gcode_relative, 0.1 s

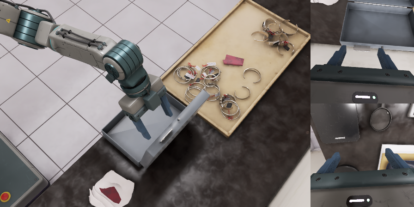R 724 -239 170, 0 0 -100, 0 100 0, 110. L 688 524 260, 50 0 -87, -1 100 0, 76. Camera 918 251 1029, -31 36 -88, 74 67 1

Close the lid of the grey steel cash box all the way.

T1 G91 G1 X0.0 Y-0.1 Z0.0
T2 G91 G1 X4.8 Y0.0 Z-4.4
